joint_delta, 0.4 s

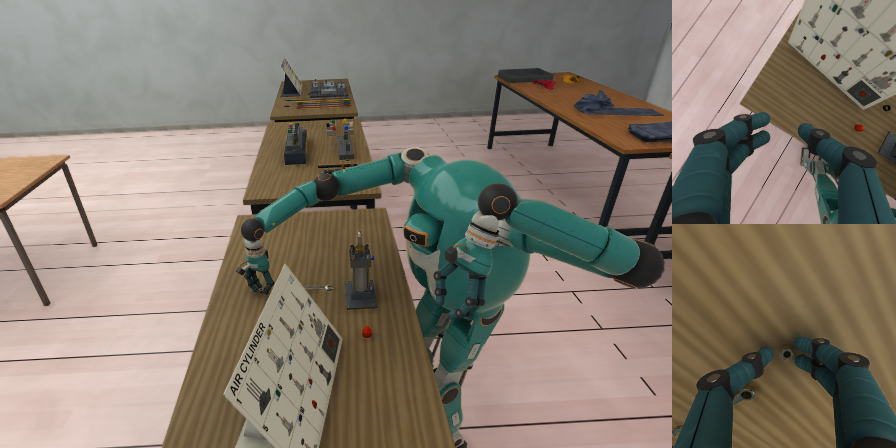R joints 88 30 -80 37 -87 80 -99, 629 -193 22, 0 -1 -100, 55 -84 1, 22, tips 0 -20 146, 12 19 147, -12 19 147. L joints 130 120 -89 127 -78 93 -47, 332 422 336, 42 8 -91, 16 -99 -2, 30, tips 0 24 146, 12 -23 147, -12 -23 147. Torso joints 482. Base. Camera 778 973 940, -30 -81 -51, -93 36 -3

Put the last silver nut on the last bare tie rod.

R498499499502499497503490t500506500i500495500m500494500 L500500500500500500500499t500501500i500500500m500500500
